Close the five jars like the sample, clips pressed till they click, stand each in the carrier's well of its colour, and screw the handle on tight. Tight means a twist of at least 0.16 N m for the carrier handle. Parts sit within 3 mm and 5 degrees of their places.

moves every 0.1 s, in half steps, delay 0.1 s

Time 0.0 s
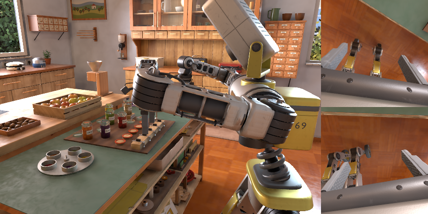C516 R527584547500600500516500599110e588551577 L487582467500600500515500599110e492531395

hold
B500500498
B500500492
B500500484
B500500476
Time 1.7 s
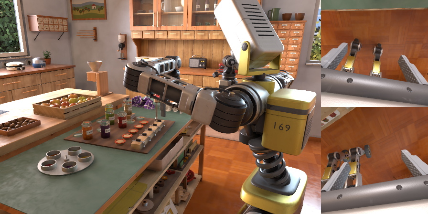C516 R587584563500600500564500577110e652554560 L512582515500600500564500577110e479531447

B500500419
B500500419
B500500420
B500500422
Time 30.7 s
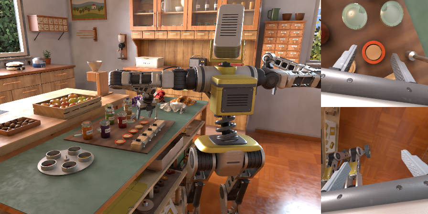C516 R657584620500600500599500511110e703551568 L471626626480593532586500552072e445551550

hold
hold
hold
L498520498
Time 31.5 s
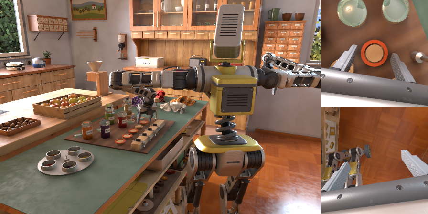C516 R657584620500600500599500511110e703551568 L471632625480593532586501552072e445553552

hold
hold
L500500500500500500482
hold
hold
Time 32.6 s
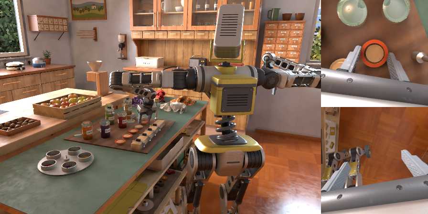C516 R657584620500600500599500511110e703551568 L471631625480593532586501552056e445553552

L453430526500496500500
L439428532500496500500
L435430534500494500500
L433430534500494500500
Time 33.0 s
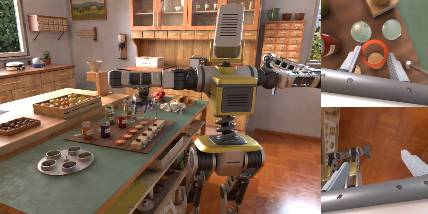C516 R657584620500600500599500511110e703551568 L462616630479592532584500553056e445550548

L432432536500494500500
L428438538500494500500
L422450541500494500500
Re502500500 L416464544500494502500e506484539
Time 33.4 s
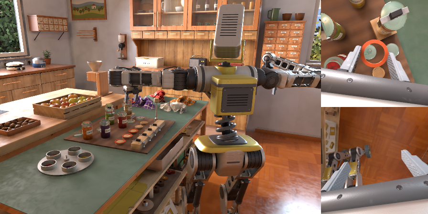C516 R657584619500600500599500511110e703551568 L446601638478593531582500557056e445548550

L411478546500492502500
L411494546500492500500
L413516546500492500500
L416532544500494502500
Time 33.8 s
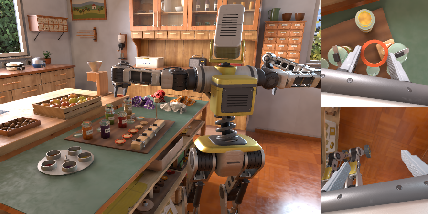C516 R657584619500600500599500511110e703551568 L427596648477593529579500562056e447545560

L424538539502494502500
L443538529
L464534519500496502500
L483520508500498502500
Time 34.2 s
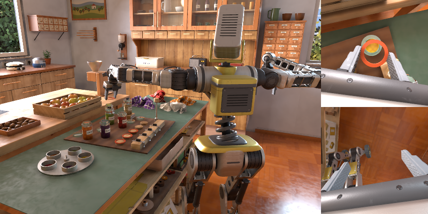C516 R657584620500600500599500511110e703551568 L411603656476593529576500565056e452548574

hold
hold
L500502500
L500506502
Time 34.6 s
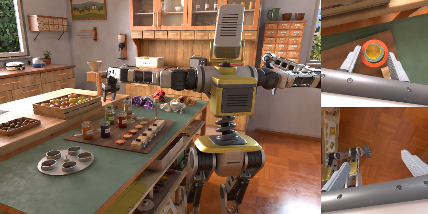C516 R657584619500600500599500511110e703551568 L409605657475593528576500565056e453549577

L500520502
L498536500
L498534500
L500522500
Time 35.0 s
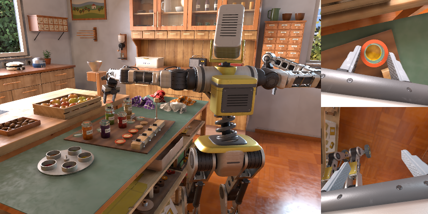C516 R657584619500600500599500511110e703551568 L409610657475593528576501565056e453551577

L500514500
L500512500
hold
L500502500
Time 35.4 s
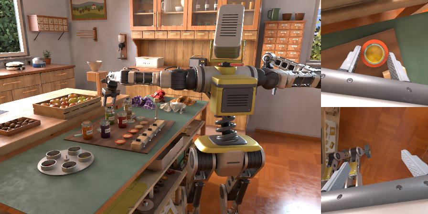C516 R657584619500600500599500511110e703551568 L409614657475593528576500565056e454553578

hold
hold
L500502500500498500514
hold
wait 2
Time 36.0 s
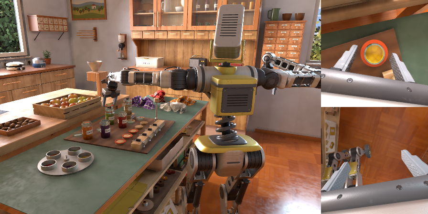C516 R657584619500600500599500511110e703551568 L409614658475593528575500566070e454553578

L502486498
L506462497
L519444488500496500503
Re500500502 L543436474500488500500e477464450
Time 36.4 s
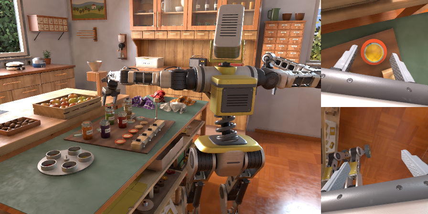C516 R657584620500600500599500511110e703551568 L409610657475593528575500566070e453551576

L562440462500484500500
L575452453500482500500
L581468449500480498500
L585484448500478498500
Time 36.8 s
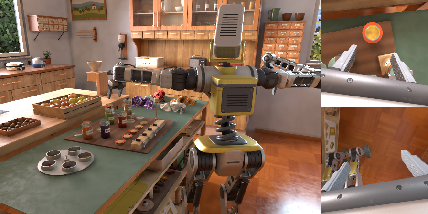C516 R657584619500600500599500511110e703551568 L422598649471592526567501574073e448545564

L583506449498478500500
L577526455498480500500
L562552464498484498500
L545578472500488498500
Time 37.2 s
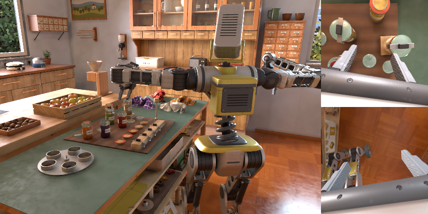C516 R657584619500600500599500511110e703551568 L440598639467592521555500584073e446546556

L532594479500492498500
L523596486500494498500
L515582491e503512516
L506562497e503504514
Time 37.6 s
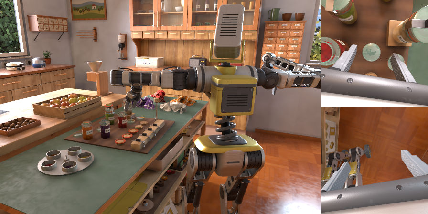C516 R657584619500600500599500511110e703551568 L447617634467593519548500587073e446550556

L502538500500500500500
L500516500
hold
hold
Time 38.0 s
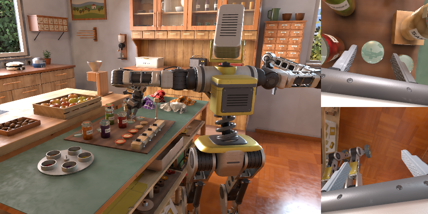C516 R657584620500600500599500511110e703551568 L448626633467593518548500588073e446551559

L502522498
L502542496498502500500
L500540498
L498528500
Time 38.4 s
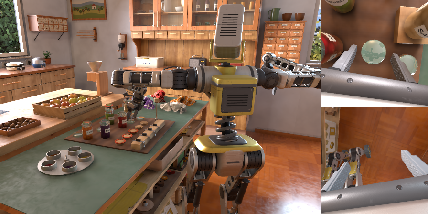C516 R657584619500600500599500511110e703551568 L449631633467593518549500587073e447552560

L500516500
hold
hold
L500498500500500500479
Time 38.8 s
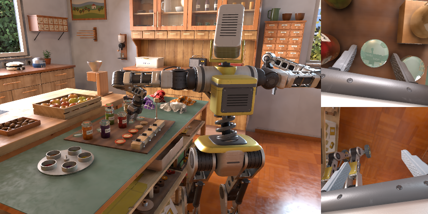C516 R657584620500600500599500511110e703551568 L448635633467593518549501587073e447553561

hold
L500500500
hold
hold
L500500500500500500495
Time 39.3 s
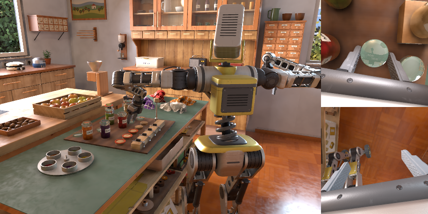C516 R657584619500600500599500511110e703551568 L448635633467593518549501587056e447553561

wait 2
L500474500
L498446502
L493420505
L485408509500500500500
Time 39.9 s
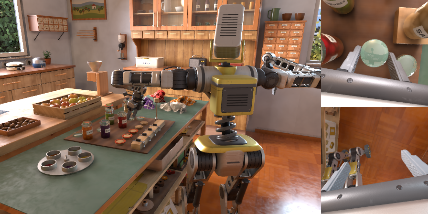C516 R657584619500600500599500511110e703551568 L448627633467593518549501587056e446552559

L483402510500502500500
L479402512
L470410519500504500500
L457426526500506500500
